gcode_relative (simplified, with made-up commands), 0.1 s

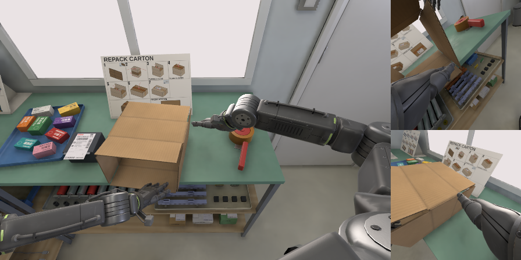R 506 -204 995, -14 47 -87, 99 -2 -17, 23, tips 46 87 62, 22 118 85, 4 129 86, -15 122 82, -34 103 71. L 407 2 846, -15 -10 -98, -79 61 6, 14, tips 47 -87 62, 22 -122 80, 3 -105 104, -14 -117 87, -33 -103 71. Base. Head -21 46. Camera 129 -30 1489, 64 -25 -73, -36 -93 0

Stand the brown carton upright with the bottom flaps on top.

T1 G91 G1 X0.0 Y0.0 Z0.0 A0.0 B0.0 C0.0 S23.6
T2 G91 G1 X0.0 Y0.0 Z0.0 A0.0 B0.0 C0.0 S22.7
T2 M100 (middle) -0.1 -4.8 -3.8
